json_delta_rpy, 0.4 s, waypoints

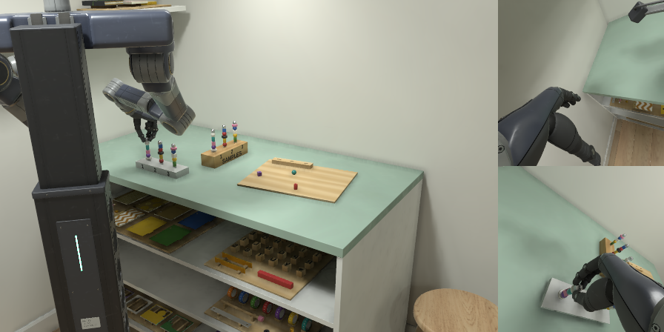R 576 -149 121, 1 0 -100, 54 -84 0, 7, tips 15 35 124, 24 56 125, 6 57 125, -10 43 56, -22 42 51. L 496 183 245, 0 0 -100, -100 0 0, 96, tips 15 12 123, 21 -106 124, 4 -106 125, -13 -107 122, -28 -104 102. Base. Camera -1255 -245 683, 92 -15 -36, -17 -98 -2

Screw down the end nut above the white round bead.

{"right": {"position": {"x": -2.0, "y": 0.3, "z": 0.0}, "rotation": {"roll": -0.4, "pitch": 0.5, "yaw": 16.9}, "grip": 0.17, "thumb": {"thumb_x": -0.1, "thumb_y": -5.1, "thumb_z": 0.0}, "index": {"index_x": 0.2, "index_y": 7.1, "index_z": -0.2}, "middle": {"middle_x": 0.0, "middle_y": 5.9, "middle_z": 0.2}, "ring": {"ring_x": -0.1, "ring_y": -0.4, "ring_z": 0.1}, "little": {"little_x": 0.6, "little_y": -0.7, "little_z": 0.3}}, "left": {"position": {"x": -0.8, "y": -0.7, "z": 0.3}, "rotation": {"roll": 0.0, "pitch": -0.1, "yaw": 0.0}}, "base": {"forward": -0.6, "left": -0.5, "turn_left": 0.0}}
